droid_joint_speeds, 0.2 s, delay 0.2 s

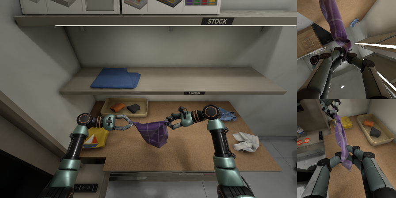R joints 15 11 104 63 -95 33, 519 -108 1089, 19 78 -59, 97 -24 0, 0, tips 0 -4 145, 12 5 148, -12 3 146. L joints 14 15 88 89 -85 166, 522 103 1084, 14 -96 -24, 89 2 45, 0, tips 0 1 144, 12 -4 148, -12 0 146. Torso joints 850. Base. Head 0 42. Camera 138 0 1619, 74 0 -67, 0 -100 0

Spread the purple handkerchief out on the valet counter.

[0.13, 0.00, -0.29, 0.10, 0.18, -0.08, 1.00, 0.000, 0.000, 0.000, 0.000, 0.000, 0.000, 0.000, 0.000, 0.000, 0.13, -0.05, -0.13, -0.09, 0.15, -0.01, 1.00, 0.000, 0.000, 0.000, 0.000, 0.000, 0.000, 0.000, 0.000, 0.000, 0.000, 0.000, 0.000, 0.00, 0.00, 0.00]
